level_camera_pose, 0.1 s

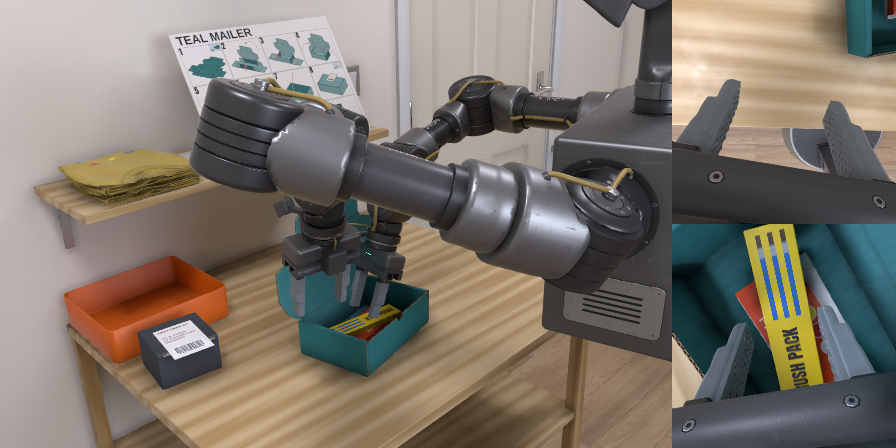R 21 637 1158, -29 94 -20, -57 0 82, 51. L -53 496 928, -9 98 17, 85 -1 53, 66. Camera 714, -2 37 93, 100 6 0
R505659539471594480443500582051 L487624482491598517585499553066

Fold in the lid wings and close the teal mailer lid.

R505650540471594480443500582051 L479617494496595530598499518054
